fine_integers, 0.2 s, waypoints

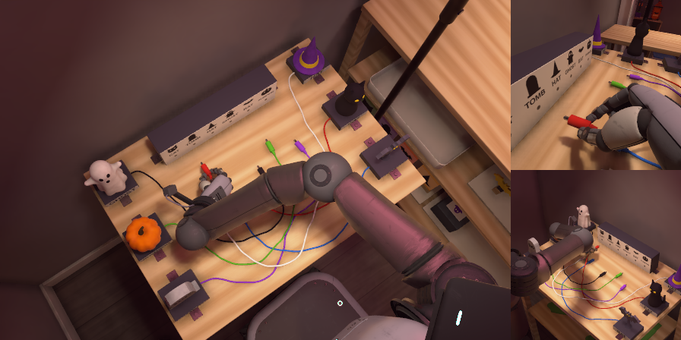R 556 -15 55, 66 -9 -75, -13 -99 0, 3, tips 13 28 104, 13 50 106, 5 38 53, -9 35 48. Base. Camera 270 95 1064, 21 -19 -96, -63 -77 1
55633,-1510,5482,28848,-1897,10981,309,1333,2840,10449,1326,5025,10576,527,3794,5283,-856,3537,4751,0,0,0

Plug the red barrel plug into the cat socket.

58865,1661,3982,28998,-1385,11027,0,1468,3662,10225,1436,4219,10338,525,3795,5271,-853,3535,4744,0,14,5
